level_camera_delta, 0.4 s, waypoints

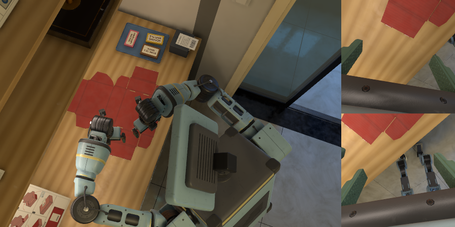R -8 1305 403, 0 100 0, 75 0 66, 110. L -172 1359 355, 4 100 -1, 100 -4 0, 110. Base. Camera 1591, 7 94 34, 100 -7 0

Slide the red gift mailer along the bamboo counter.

R451603598523479540500 L500500500 B500500500
